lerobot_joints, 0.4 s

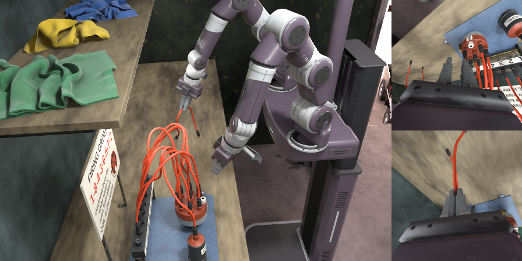R joints -7 29 -3 125 -20 12 -37, 471 -157 1075, 32 -3 -95, -84 46 -30, 6. L joints 23 12 13 137 -109 -22 49, 358 232 1073, 30 -25 -92, 65 76 1, 24. Torso joints 816. Base. Camera 416 1068 1831, 1 -81 -58, -100 3 -6
{"right_j1.pos": -6.6, "right_j2.pos": 28.9, "right_j3.pos": -3.1, "right_j4.pos": 124.5, "right_j5.pos": -19.6, "right_j6.pos": 12.2, "right_j7.pos": -36.8, "right_grip.pos": 7, "left_j1.pos": 23.4, "left_j2.pos": 11.6, "left_j3.pos": 13.0, "left_j4.pos": 136.6, "left_j5.pos": -109.4, "left_j6.pos": -22.0, "left_j7.pos": 48.6, "left_grip.pos": 25, "t1.pos": 815.6, "forward.pos": 0.0, "left.pos": 0.0, "turn_left.pos": 0.0}

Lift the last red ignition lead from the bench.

{"right_j1.pos": -8.2, "right_j2.pos": 17.1, "right_j3.pos": -5.5, "right_j4.pos": 131.7, "right_j5.pos": -20.6, "right_j6.pos": 14.7, "right_j7.pos": -51.3, "right_grip.pos": 0, "left_j1.pos": 23.4, "left_j2.pos": 11.6, "left_j3.pos": 13.1, "left_j4.pos": 136.6, "left_j5.pos": -109.4, "left_j6.pos": -22.0, "left_j7.pos": 48.5, "left_grip.pos": 25, "t1.pos": 815.6, "forward.pos": 0.0, "left.pos": 0.2, "turn_left.pos": 0.0}
